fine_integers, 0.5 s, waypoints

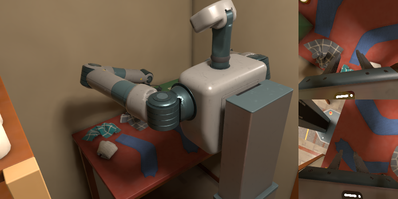R 359 -108 125, -6 9 -99, 97 26 -4, 45. L 586 22 125, 7 11 -99, -82 58 0, 64. Base. Camera -520 660 980, 73 -46 -50, -56 -82 -7
35926,-10794,12525,-18553,-24059,-495,4539,58579,2239,12528,-13925,26871,954,6446,0,0,0

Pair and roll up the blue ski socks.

32704,-10607,9469,-23183,-20079,-74,4539,58439,-6269,10883,-8757,28248,854,6046,0,0,2
